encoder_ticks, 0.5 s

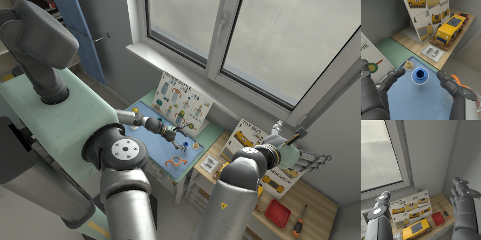R joints 76 125 -56 139 -40 -23 -147, 456 -550 669, 90 -32 -29, -33 -95 2, 126, tips 0 -75 145, 23 74 147, 0 74 147, -23 74 147. L joints 14 16 -55 92 -12 -32 112, 496 -129 143, 50 -63 -60, -80 -61 -3, 67, tips 0 43 145, 23 -102 129, 0 -41 147, -23 -102 129. Torso joints 849. Base. Camera -16 -467 1139, 49 37 -79, 67 -74 7
2917,3465,1408,3630,1593,1785,370,126,0,-75,145,23,74,147,0,74,147,-23,74,147,2206,2226,1419,3091,1913,1683,3327,67,0,43,145,23,-102,129,0,-41,147,-23,-102,129,849,0,0,2048

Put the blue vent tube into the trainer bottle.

2917,3465,1408,3630,1593,1785,370,126,0,-75,145,23,74,147,0,74,147,-23,74,147,2210,2210,1416,3049,1922,1707,3314,39,0,32,144,23,-102,129,0,-28,146,-23,-102,129,849,0,0,2048
